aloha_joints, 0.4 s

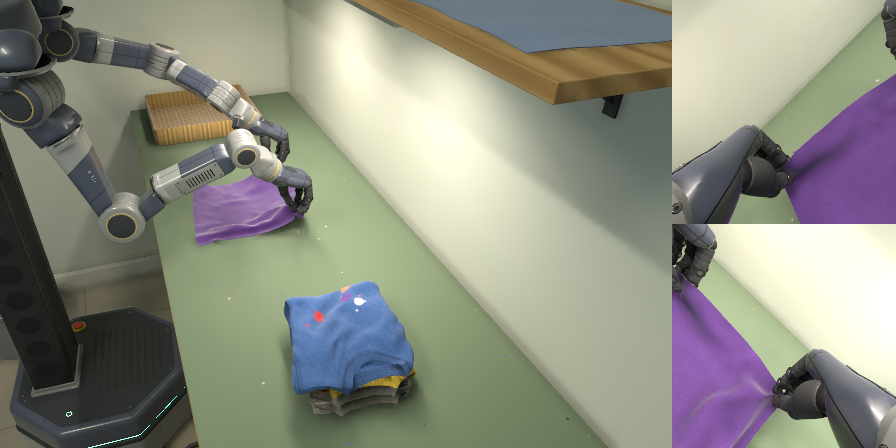R joints 18 29 -16 84 -162 70 166, 599 -209 848, 9 2 -100, 97 23 9, 0, tips 16 39 126, 24 53 126, 4 49 126, -13 47 122, -28 49 110. L joints 21 67 -92 78 30 -59 64, 608 32 848, 10 -1 -99, -99 13 -10, 0, tips 15 -39 125, 22 -50 126, 4 -48 126, -12 -47 121, -28 -49 109. Torso joints 567. Base. Camera 336 -1324 1563, 26 79 -56, 95 -30 1
[0.370, 1.175, -1.611, 1.353, 0.527, -1.025, 1.109, 0.00, 0.015, -0.039, 0.125, 0.022, -0.050, 0.126, 0.004, -0.048, 0.126, -0.012, -0.047, 0.121, -0.028, -0.049, 0.109, 0.308, 0.499, -0.279, 1.474, -2.831, 1.229, 2.901, 0.00, 0.016, 0.039, 0.126, 0.024, 0.053, 0.126, 0.004, 0.049, 0.126, -0.013, 0.047, 0.122, -0.028, 0.049, 0.110, 0.567, 0.000, 0.000, 0.000]

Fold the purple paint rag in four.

[0.445, 1.189, -1.633, 1.541, 0.431, -1.103, 1.199, 0.00, 0.017, -0.058, 0.118, 0.020, -0.039, 0.121, 0.005, -0.042, 0.123, -0.012, -0.047, 0.121, -0.027, -0.049, 0.109, 0.344, 0.411, -0.265, 1.653, -2.796, 1.247, 2.864, 0.00, 0.017, 0.060, 0.117, 0.020, 0.039, 0.121, 0.004, 0.042, 0.123, -0.013, 0.047, 0.122, -0.028, 0.050, 0.110, 0.566, 0.000, 0.000, 0.000]
